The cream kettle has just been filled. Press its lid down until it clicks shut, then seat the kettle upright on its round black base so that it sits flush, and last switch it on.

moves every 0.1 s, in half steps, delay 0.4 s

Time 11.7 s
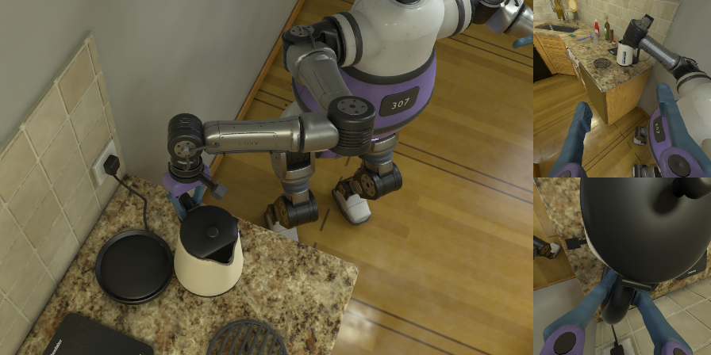C560 R472792388499596471419482444006e552740415 L649733452419540457444468576100e727780500

R449490513493534498500
R453490512496530498500
R456492512496526498500
R459494509494522500500
R462498506494518500500
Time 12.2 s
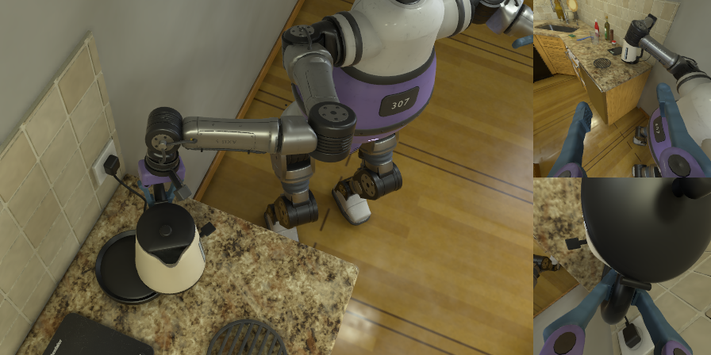C560 R458792392490596472406482472006e544742413 L649733452419540457444468576100e727780500

R466502505494512500500
R474500505494506500500
R489494503
hold
hold
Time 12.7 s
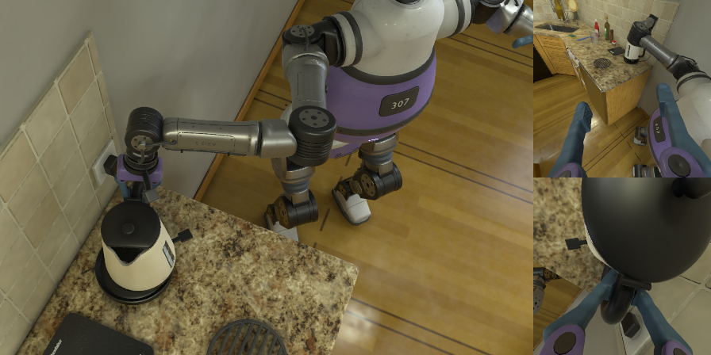C560 R445794394485596476402483494006e535745412 L649733452419540457444468576100e727780500

R504488502493500501500
hold
R503488503493500501500
R503488503493500501500
hold
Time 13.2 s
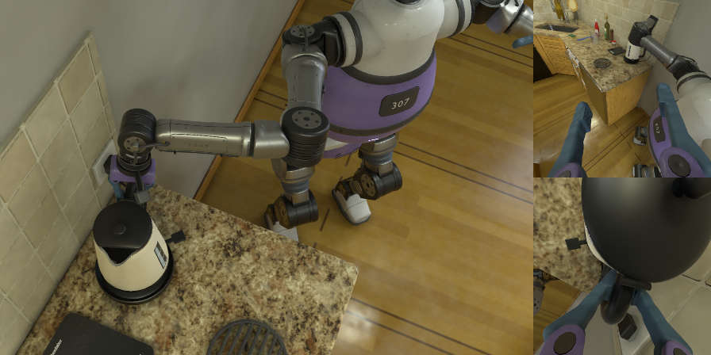C560 R443795394484596476402482495006e532746411 L649733452419540457444468576100e727780500

hold
hold
R504488502493500501500
R504486502
hold
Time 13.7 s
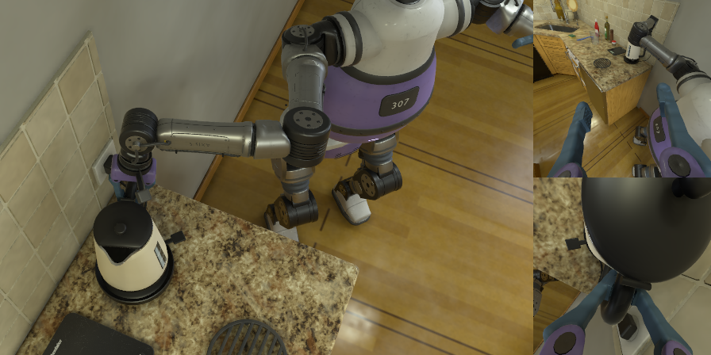C560 R443795394483596476402481496006e532746411 L649733452419540457444468576100e727780500

hold
R503488503
hold
hold
R503496500492500500500
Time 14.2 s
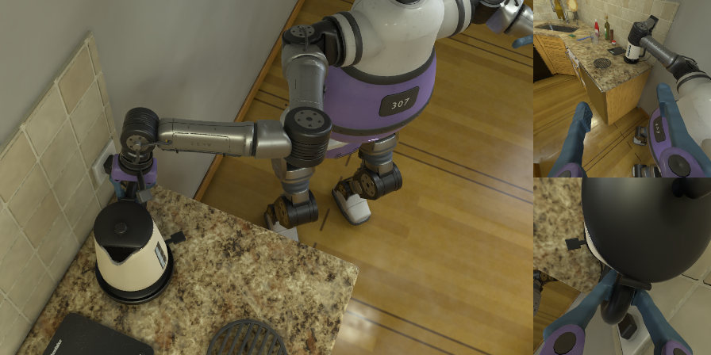C560 R443795394483595475402481496006e533746411 L649733452419540457444468576100e727780500

R503502497487500498500
R503506500
R503506503
R503504503
R503504500
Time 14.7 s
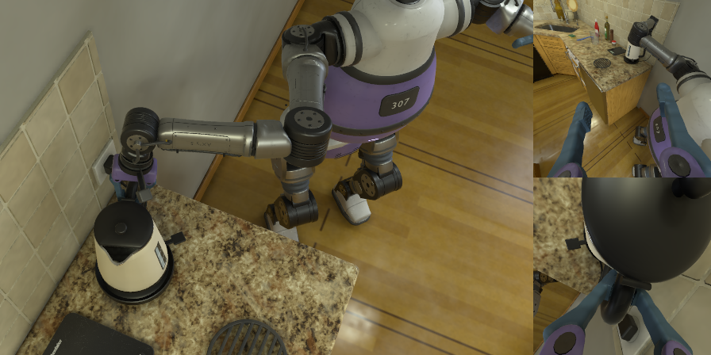C560 R443796394483595474402481496006e533746411 L649733452419540457444468576100e727780500

R503504503
R503504503
hold
R503502500500500500540
R503502500500500500540
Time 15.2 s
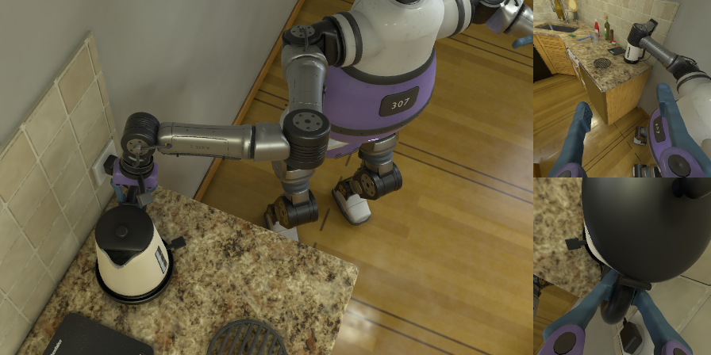C560 R443800393483595473402481496006e533747411 L649733452419540457444468576100e727780500

R503502500499500499540
R500502500499500499532
hold
hold
hold
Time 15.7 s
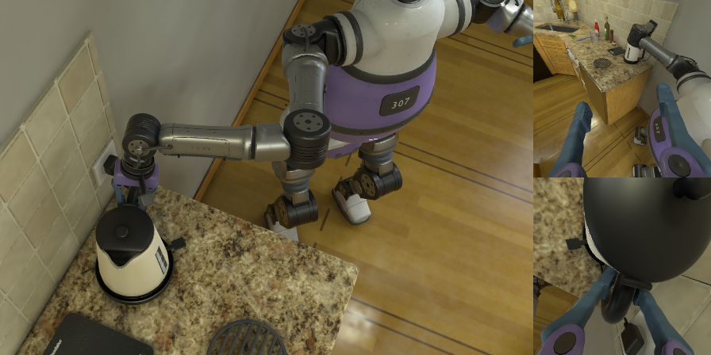C560 R443801393483595472402481496030e533748411 L650733452419540457444468576100e727780500

hold
hold
hold
R500502500
R499504499
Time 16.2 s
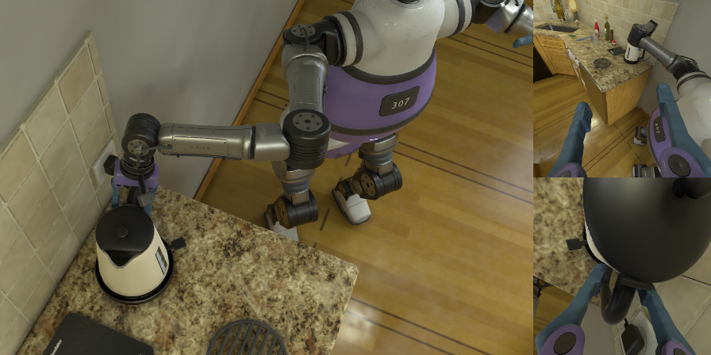C560 R443801393483595472402482497050e532748411 L650733452419540457444468576100e727780500

hold
R499500501
hold
hold
R504480504
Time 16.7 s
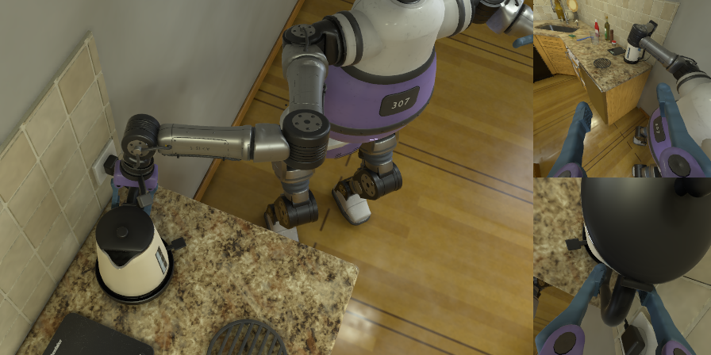C560 R443802393483595472402482497050e532748411 L650733452419540457444468576100e727780500

R508456512
R514434520
R521426525497502500484
R543452522489510497500
R569488517480518494466
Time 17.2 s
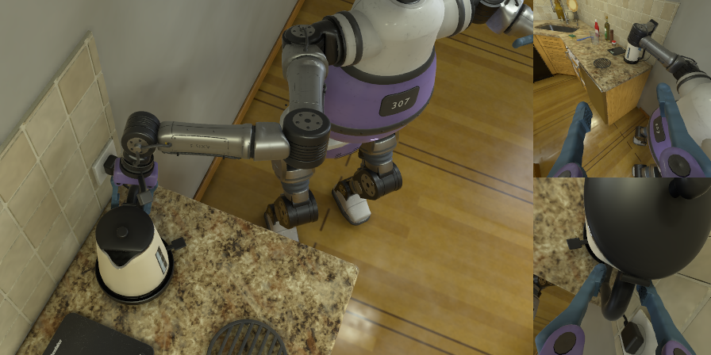C560 R443799394483595472402482497050e533747411 L649733452419540457444468576100e727780500

R578514512476522495500
R575530503475522494477
R565548490473522492500
R553560477473522492494
R538572464476522492500
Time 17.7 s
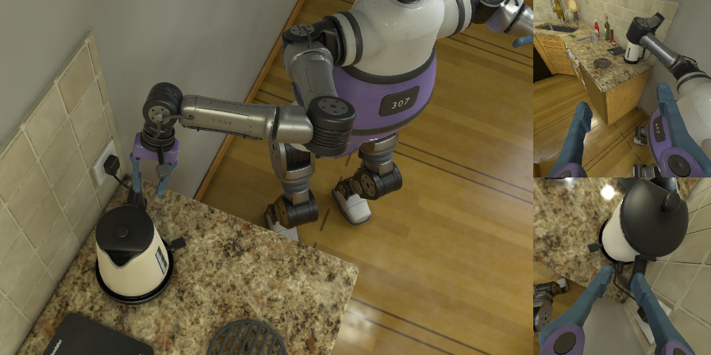C560 R456787400482591463402484508019e543739414 L650733452419540457444468576100e727780500

R524580455478520494500
R511578459482514495500
R502570470489510497500
R493566479493506498500
R489564486
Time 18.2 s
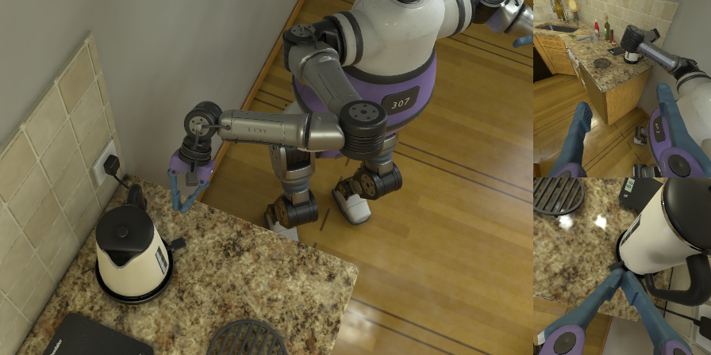C560 R470803394478581446405495532000e560744416 L650733452419540457444468576100e727780500

R487554493
R490540496
R496532498
R500528500
R500526500
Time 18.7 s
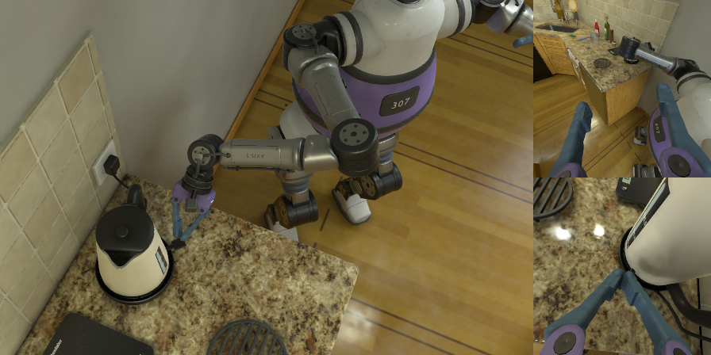C560 R469823387475577441408500538000e560755412 L650733452419540457444468576100e727780500

R500524500
R500516500
hold
hold
R503492503501500499510
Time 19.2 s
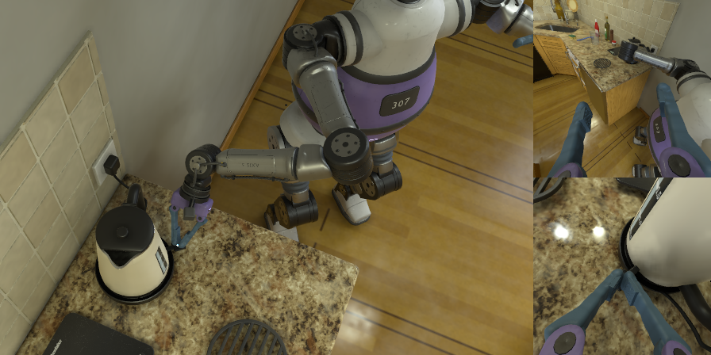C560 R469831387475577441408500538000e557761410 L650733452419540457444468576100e727780500

R507472504501500499509
R511446506
R520430512500500500527
R531426521
R540430531501500499540
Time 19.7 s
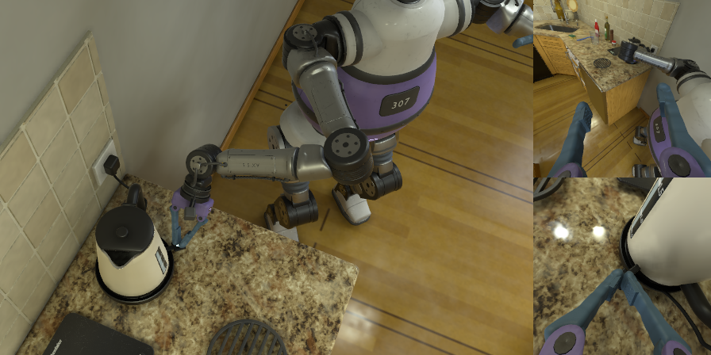C560 R469829387475577441408500538007e558760411 L649733452419540457444468576100e727780500

R549436539501500499536
R551442542500500500539
R549450539
R543458534500500500516
R533468526
